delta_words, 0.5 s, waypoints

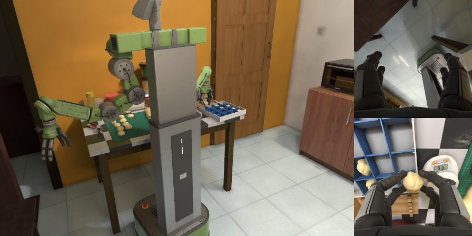R 203 658 1860, -1 100 0, -89 -1 -46, 24, tips 19 -20 146, 18 20 146, -18 20 147, -18 -21 147. L -643 616 1091, 0 100 0, 21 0 98, 126, tips 18 74 147, 18 -74 147, -18 -74 147, -18 74 147. Base. Camera 754, -2 39 92, 100 4 0

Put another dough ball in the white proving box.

R right 141 down 10 away 1 ccw 4 tipright 1 close 2t500502500i500499499m500498499r500501500 L right 1 tipaway 0 B500500500
